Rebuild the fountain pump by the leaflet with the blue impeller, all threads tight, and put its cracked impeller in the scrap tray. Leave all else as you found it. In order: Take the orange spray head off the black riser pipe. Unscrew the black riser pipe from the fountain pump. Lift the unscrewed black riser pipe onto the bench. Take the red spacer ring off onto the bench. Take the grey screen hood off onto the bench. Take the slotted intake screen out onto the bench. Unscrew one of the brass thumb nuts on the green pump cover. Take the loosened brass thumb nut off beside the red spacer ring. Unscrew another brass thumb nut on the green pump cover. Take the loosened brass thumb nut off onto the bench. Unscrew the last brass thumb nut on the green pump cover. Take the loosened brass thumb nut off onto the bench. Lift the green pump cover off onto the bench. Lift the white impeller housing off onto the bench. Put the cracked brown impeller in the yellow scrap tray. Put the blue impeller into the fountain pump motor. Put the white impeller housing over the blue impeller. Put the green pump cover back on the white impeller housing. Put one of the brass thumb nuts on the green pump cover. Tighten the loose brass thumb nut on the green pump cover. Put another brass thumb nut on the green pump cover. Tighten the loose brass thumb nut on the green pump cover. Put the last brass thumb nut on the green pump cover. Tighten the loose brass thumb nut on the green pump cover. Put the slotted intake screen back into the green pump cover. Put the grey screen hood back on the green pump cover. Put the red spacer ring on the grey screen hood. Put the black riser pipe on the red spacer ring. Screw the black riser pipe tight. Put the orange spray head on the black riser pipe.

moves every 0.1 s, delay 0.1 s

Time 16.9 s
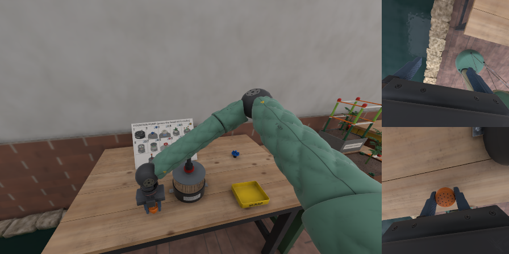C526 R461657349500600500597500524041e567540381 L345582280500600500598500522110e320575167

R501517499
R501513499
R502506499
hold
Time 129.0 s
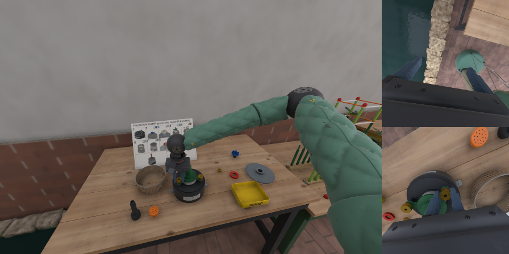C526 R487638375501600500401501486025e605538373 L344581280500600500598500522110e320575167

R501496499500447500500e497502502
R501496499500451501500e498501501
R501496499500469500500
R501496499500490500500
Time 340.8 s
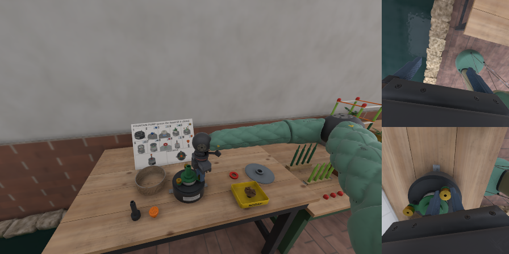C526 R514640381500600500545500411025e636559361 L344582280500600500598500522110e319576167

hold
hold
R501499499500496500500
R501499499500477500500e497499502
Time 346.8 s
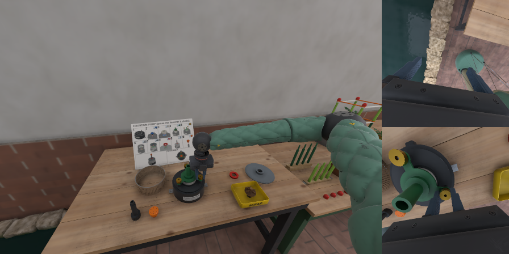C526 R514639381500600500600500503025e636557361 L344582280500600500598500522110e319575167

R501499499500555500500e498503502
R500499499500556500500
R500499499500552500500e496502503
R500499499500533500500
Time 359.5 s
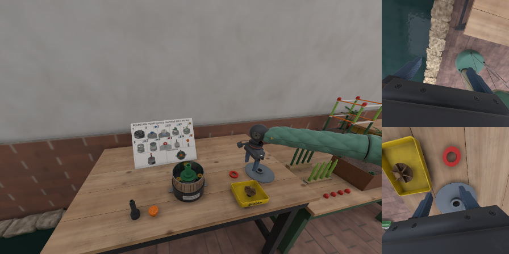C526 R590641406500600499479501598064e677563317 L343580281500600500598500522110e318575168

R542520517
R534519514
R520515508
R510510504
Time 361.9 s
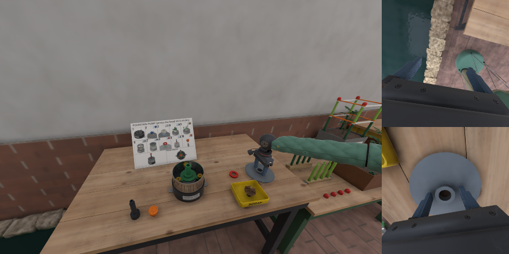C526 R609660415500600500479500598064e678568316 L343580281500600500598500522110e318575167

hold
R501498499
R502498498500500500460
R501499498500500500460
R500499499500500500460
R500499499500500500460
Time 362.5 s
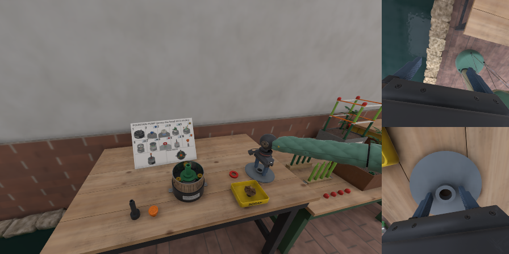C526 R610660415500600500479500598054e678568315 L343580281500600500598500522110e318575168

R500498499500500500490
R500498499500500500490
R500496499500500500490
R501485499e500494501
R499473499
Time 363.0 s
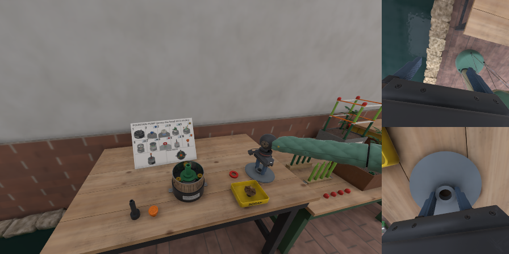C526 R610660415500600499479501598045e678568315 L343580281500600500598500522110e318575167

R489463497
R477460493
R468463491
R460467490
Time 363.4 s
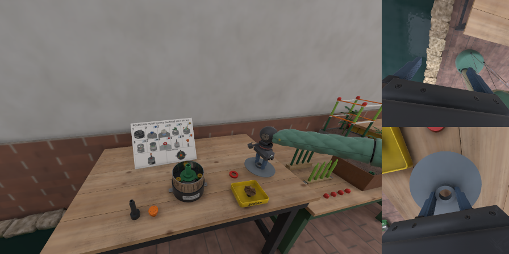C526 R605646414500600500479500598045e679565314 L343580281500600500598500522110e318575168

R457472489e489492518
R455473488e487492521
R454476487e485493523
R453478487e483493525
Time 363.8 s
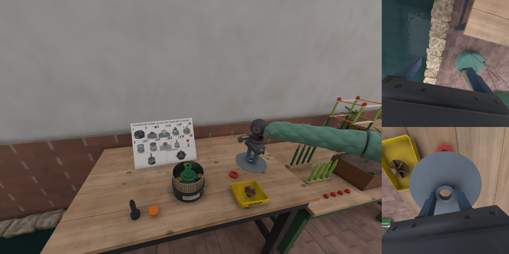C526 R587634409500600500479500598045e675562320 L343581281500600500598500522110e319575167

R454479487e481491526
R454480487
R454482487
R452483487
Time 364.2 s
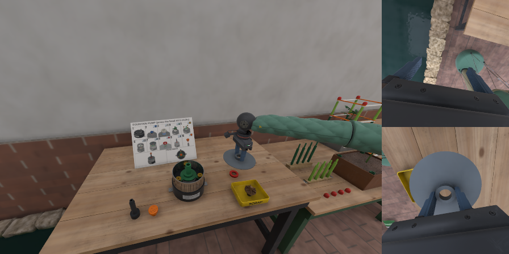C526 R569624404500600500479500598045e668557330 L343579281500600500598500522110e318575168

R452484487
R452485486e471492531
R452486486e469491531
R453488487e467489530
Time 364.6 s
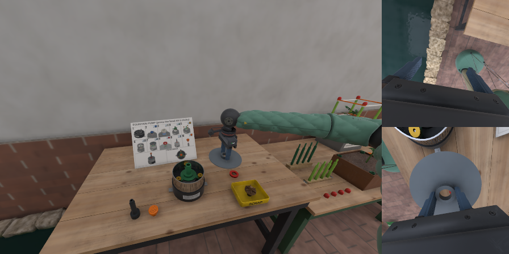C526 R547618398500600499479501598045e657554343 L343580280500600500598500522110e319574167

R452489487
R451489487
R452492487
R453494486e461493527
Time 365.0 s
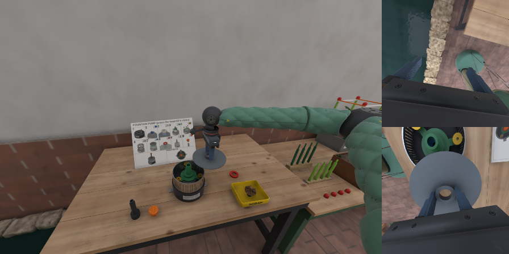C526 R522613392500600499479501598045e643551355 L344580280500600500598500522110e319575167

R455499487
R460504488
R473508492
R487509496
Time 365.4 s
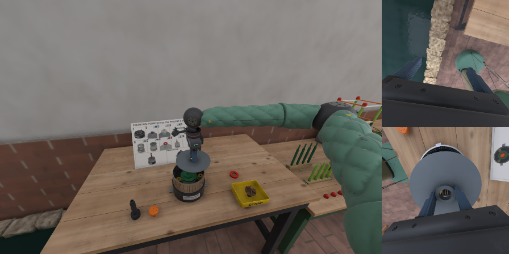C526 R505613387500600499479501598045e627549366 L344581280500600500598500522110e319575167

R497506498
hold
R501499499
hold
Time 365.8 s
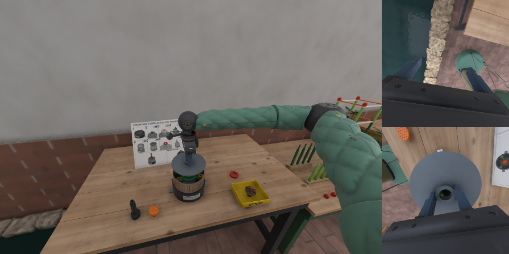C526 R499617386500600499479501598045e624551367 L344580280500600500598500522110e319575167

hold
hold
hold
hold
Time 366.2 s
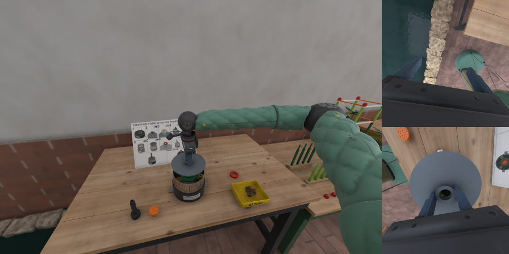C526 R499617386500600499479501598045e623551368 L344581280500600500598500522110e319575167

R503498499
R503498499
hold
hold
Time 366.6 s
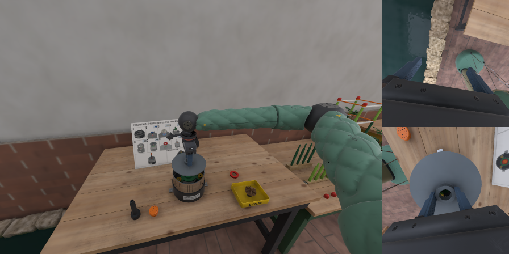C526 R499617386500600499479501598045e624551367 L344580280500600500598500522110e319575167

R501504499
R501509499
R502510499
R502509499
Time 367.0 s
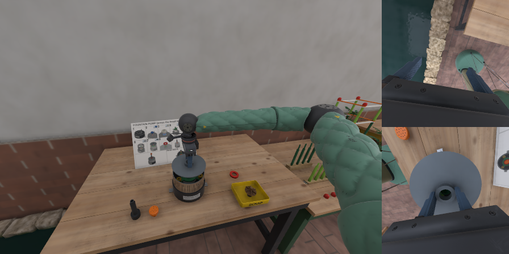C526 R499620386500600499479501598045e624552368 L344580280500600500598500522110e319575167

R501514499e495505503
R502519499
R502519499
R502516499
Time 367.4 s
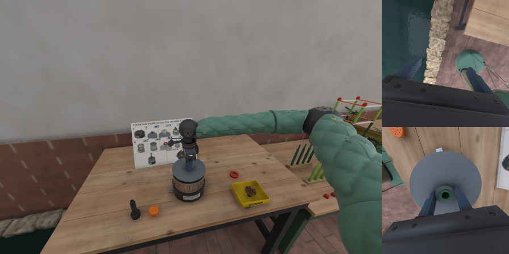C526 R499627386500600500479500598045e624554368 L344580280500600500598500522110e319575167

R503509499
R504504500
R503503501
R501503501
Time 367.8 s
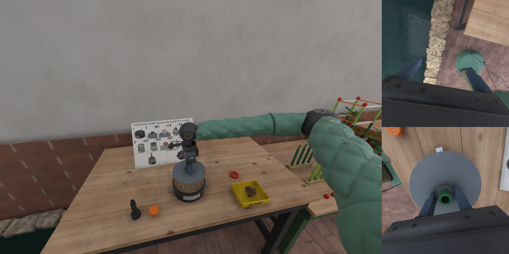C526 R500630386500600498479502598045e624557368 L344581280500600500598500522110e320575167

R500503500
R499503498
R501503497
R503503496
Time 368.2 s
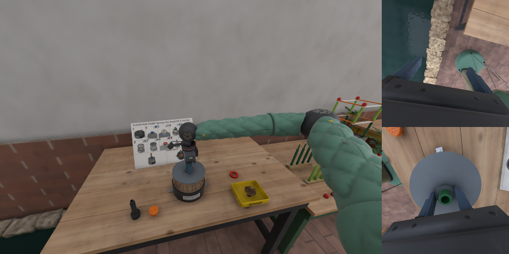C526 R499630386500600499479501598045e623557369 L344580281500600500598500522110e319575168

R504503498
R505503499
R503502499
R502502499
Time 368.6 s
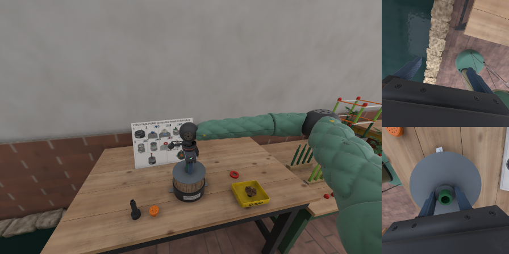C526 R500630386500600499479501598045e624557368 L344581280500600500598500522110e320575167

hold
hold
R502502499
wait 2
R502501500
R502501501
R501501501
R500501501
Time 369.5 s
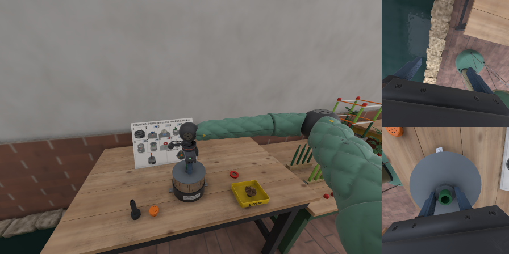C526 R499630386500600499479501598045e623557368 L344580280500600500598500522110e319575168

R500501499
R500500498
R500500497
R501499496
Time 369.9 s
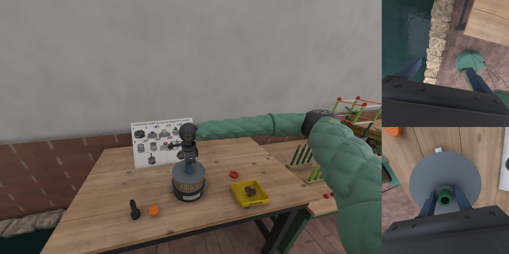C526 R499630386499600500480500598045e623557368 L344580281500600500598500522110e319575167

R503499496
R504499497
R504499498
R504499498
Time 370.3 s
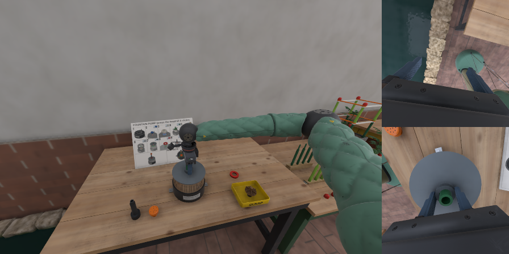C526 R499630385499600500479500598045e624557368 L344580280500600500598500522110e320575167

R504499500
R504499501
R503499501
R502499501
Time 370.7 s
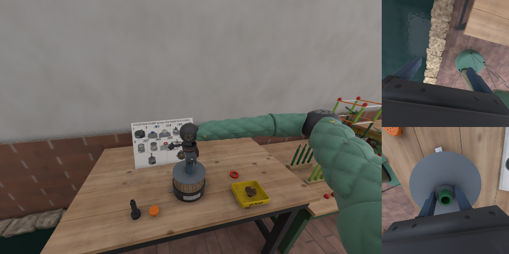C526 R500630386499600500479500598045e624557368 L344580280500600500598500522110e320575167

R502499500
R502500499
hold
R502500499
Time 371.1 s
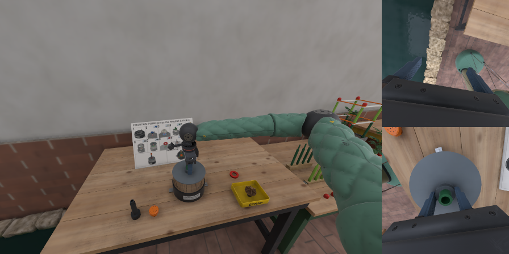C526 R499630386499600500479500598045e624557368 L344580280500600500598500522110e319575168

hold
hold
R502500499499500500519
hold
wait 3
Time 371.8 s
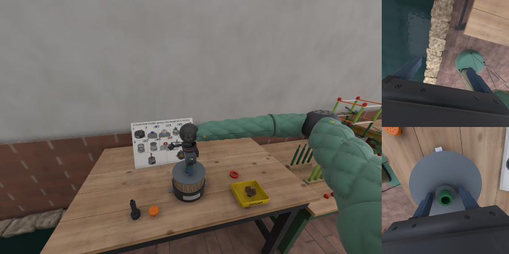C526 R499630386499600500479500598063e624557368 L344580280500600500598500522110e319575167

hold
R501491499
R501479499e496489501
R505471500500500500506
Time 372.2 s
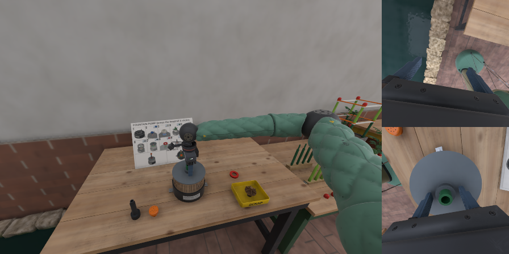C526 R499630386500600499479501598064e624557368 L344580280500600500598500522110e319575167

R511468502
R523476507
R537490512
R546503514e530504481
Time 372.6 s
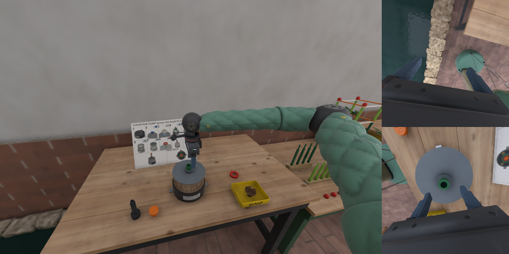C526 R504618387500600500479500598070e629551365 L344581280500600500598500522110e320575167

R549512515e532508479
R547517515e529511480
R545520514e525510481
R545523514
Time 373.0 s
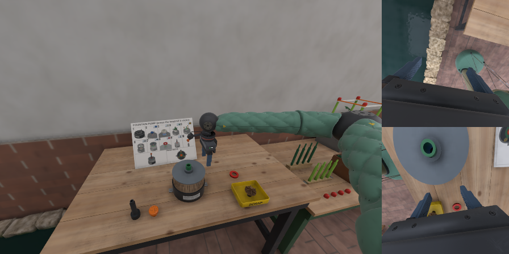C526 R522621393499600499479501598070e644554355 L344580280500600500598500522110e319575167

R544524513
R544525513
R543526513
R542528513e516509484
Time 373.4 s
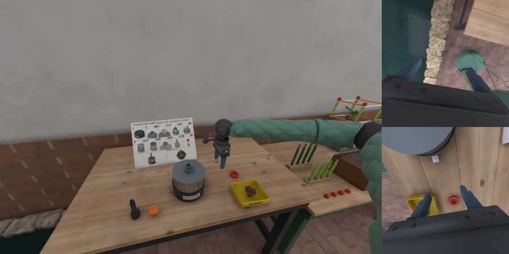C526 R543633401499600499479501598070e655559345 L344580280500600500598500522110e319575167

R541529513
R539530512
R537531511
R527527508
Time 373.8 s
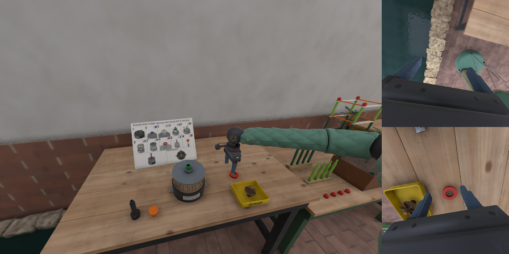C526 R561646407500600499479501598070e663564337 L343581280500600500598500522110e319575167

R517520505
R508512502
R502504500
R501501499
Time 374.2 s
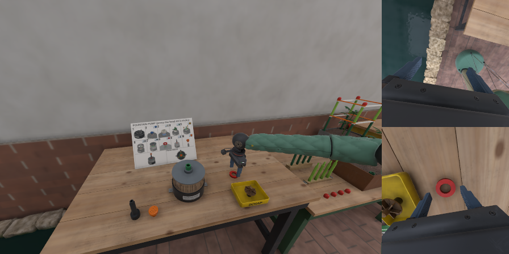C526 R569656409499600499479501598070e665568334 L343580280500600500598500522110e319575167

hold
hold
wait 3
R499499500
hold
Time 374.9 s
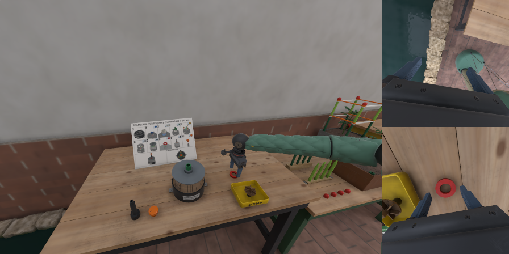C526 R569657409500600499479501598070e665568334 L343580280500600500598500522110e319575167

R500499499
hold
hold
R501506499
R501512499
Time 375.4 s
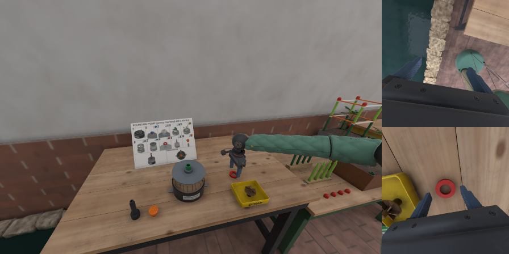C526 R568657409500600499479501598070e665568335 L343580280500600500598500522110e319575167

R500512499e495502506
R500509500
R501504500
R502501499
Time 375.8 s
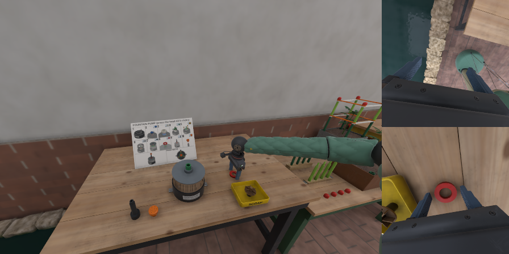C526 R568661409500600499479501598070e664568336 L343580280500600500598500522110e319575167

R501500499
hold
R501499499
hold
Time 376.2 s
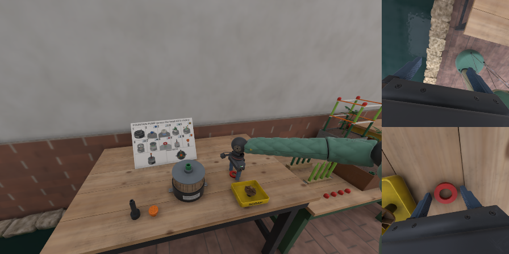C526 R568662409500600499479501598070e664569336 L343580280500600500598500522110e319575167

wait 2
R501499499500500500460
R501499500500500500460
R501499500500500500460
R500499499500500500460
R500499499501500500490
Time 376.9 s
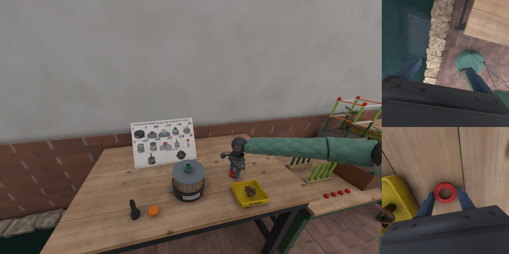C526 R568662409500600499479501598053e664569336 L343580280500600500598500522110e319575167

R501499499501500500490
R500493499500500500490
R497482498
R487471495
